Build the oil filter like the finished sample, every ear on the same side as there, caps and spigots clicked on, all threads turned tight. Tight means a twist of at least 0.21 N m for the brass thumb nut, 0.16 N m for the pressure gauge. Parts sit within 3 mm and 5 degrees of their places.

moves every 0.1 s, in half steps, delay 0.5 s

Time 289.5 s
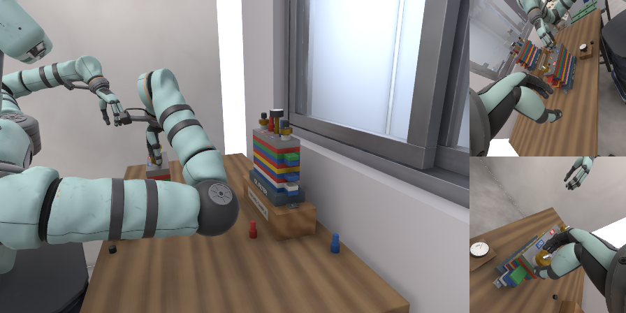C517 R446553423500600500445500583037t513515604i520564605m505565605e487554355 L396537482500600500411500546034t513484604i520438605m505437605e307508476

R499496496500480500500t500505500i500495500m500496500
R499498496501488499500t500504500i500495500m500496500e496500507
Rt500504500i500501500m500496500
Rt500499500i500501500m500496501
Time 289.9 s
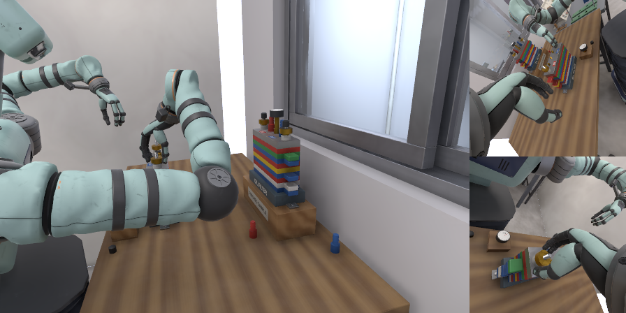C517 R446553423500600500407500536035t513516605i520563605m505564605e487546359 L396537482500600500411500546034t513484604i520438605m505437605e307508476

R500498497500500500500t500501499i500498499m500501500
Rt500509498i499494499m500497499
R500498497500502500500t501514496i499491498m500494497
R500496497500510500500t501519495i499489498m500491497
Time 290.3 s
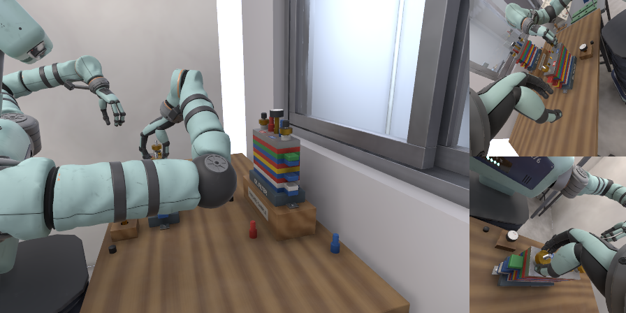C517 R446553423500600500402500522025t513521605i520558606m505559605e486545360 L396537482500600500411500546034t513484604i520438605m505437605e307508476

R500496497500520500500t502520493i498488497m499491496
R499496496500528500500t502521493i498488497m499490497
R499496496500534500500t503522493i498487497
R499496499500536500500t504520493
R499496499501536501500
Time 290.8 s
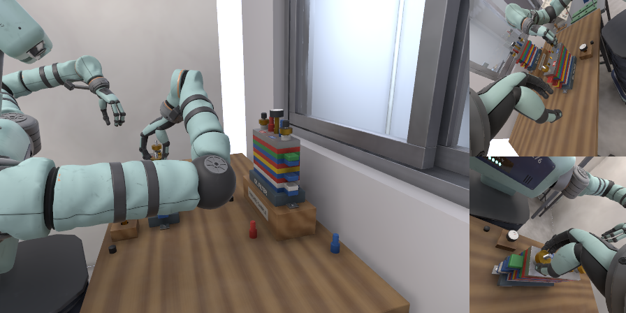C517 R446553423500600500403500524022t513522604i520558605m505558605e486546360 L396537482500600500411500546034t513484604i520438605m505437605e307508476

R500498497501536499500t507524492i497487496m500491497
R500498497501536499500t508527490i497486495m500490496
R499496499500538500500t510529488i497485494m500488495
R499496499500538500500
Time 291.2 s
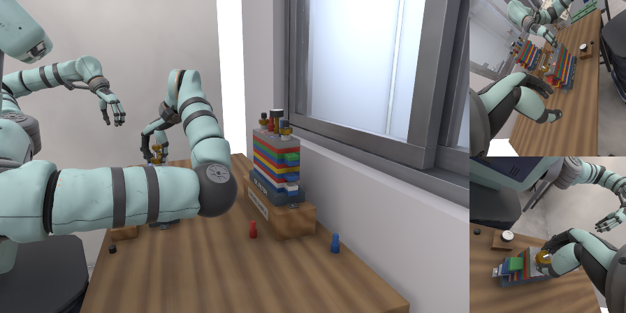C517 R446553423500600500410500545020t510523604i521557606m505556605e487550357 L396537482500600500411500546034t513484604i520438605m505437605e307508476

R500496497500536500500t513529488
R500496497500536500500t515529488
R500496497500528500500
R500496497500518500500t518529487i496486495
